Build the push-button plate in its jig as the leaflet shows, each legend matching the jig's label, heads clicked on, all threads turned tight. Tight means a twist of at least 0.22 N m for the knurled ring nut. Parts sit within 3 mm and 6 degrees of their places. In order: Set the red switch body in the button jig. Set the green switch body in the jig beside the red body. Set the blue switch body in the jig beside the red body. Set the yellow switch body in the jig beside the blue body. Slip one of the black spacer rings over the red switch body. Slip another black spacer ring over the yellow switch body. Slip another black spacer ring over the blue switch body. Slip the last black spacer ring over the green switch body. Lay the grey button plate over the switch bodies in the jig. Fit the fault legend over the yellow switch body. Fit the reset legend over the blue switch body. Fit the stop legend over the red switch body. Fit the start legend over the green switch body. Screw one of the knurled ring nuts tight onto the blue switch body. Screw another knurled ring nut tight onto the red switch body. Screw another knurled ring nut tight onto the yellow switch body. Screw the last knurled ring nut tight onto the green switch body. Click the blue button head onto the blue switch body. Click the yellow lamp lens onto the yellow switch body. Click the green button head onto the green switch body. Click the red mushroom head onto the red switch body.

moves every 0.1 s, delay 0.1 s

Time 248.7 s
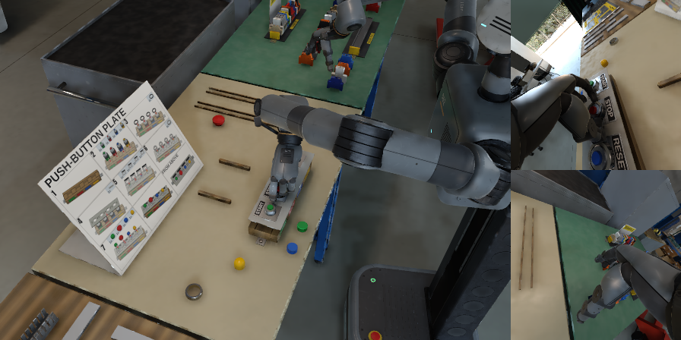C545 R556706588501600500455500589096t517487622i529606623m506607625r482607621e653645589 L517728460501600500515500599020t517479608i526431609m506455563r486458556e551642413

L502500499499513502500
L502500499499513501500
L501501499499510500500
L500500500500500500500
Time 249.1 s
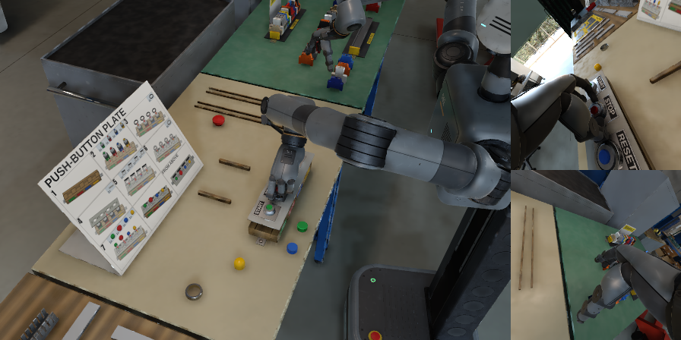C545 R556706588501600500455500589096t517487622i529606623m506607625r482607621e653645589 L517728460500600500530500595020t520479609i526431610m506455563r486458556e552640411

hold
hold
hold
hold
L501500500499505501500
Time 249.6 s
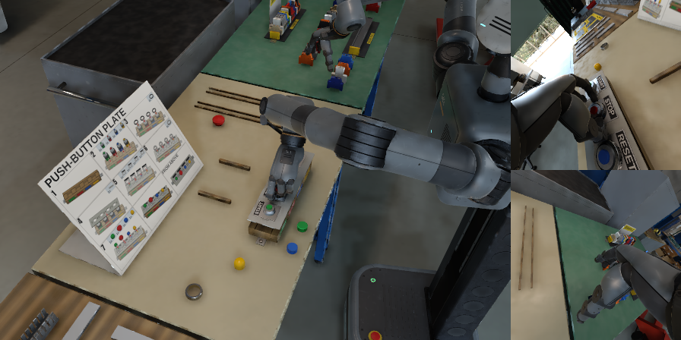C545 R556706588501600500455500589096t517487622i529606623m506607625r482607621e653645589 L517728460500600500528500596020t519479609i526431609m506455563r486458556e552640411

L501500500498509501500
L501500500498509501500t499475489
L502500500498507501500
hold
